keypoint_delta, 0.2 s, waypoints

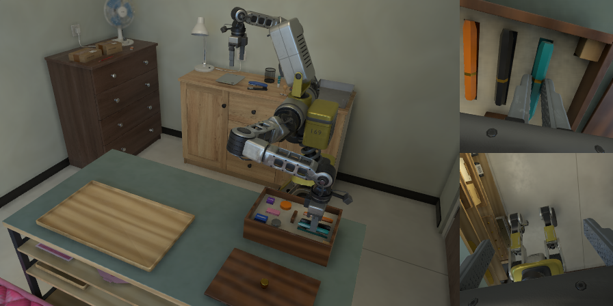R 52 501 1712, 0 100 0, 41 0 91, 110. L 315 824 914, 0 100 0, -42 0 -91, 14. Base. Camera 1747, 2 51 86, 100 -4 0

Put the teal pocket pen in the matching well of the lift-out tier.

L500505500506500512494500488 B500500500
